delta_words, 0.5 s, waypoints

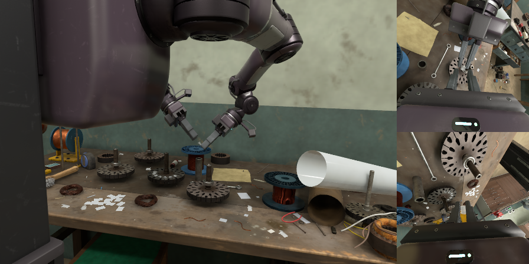R 29 195 847, -69 69 -20, -6 -33 -94, 12. L -13 164 861, 63 72 -29, 8 -44 -90, 21. Base. Camera 1123, 1 17 99, 100 -3 0

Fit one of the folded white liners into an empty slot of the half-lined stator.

R right 1 down 1 tipaway 0 close 1 L right 17 down 16 near 6 tipaway 0 B500500500
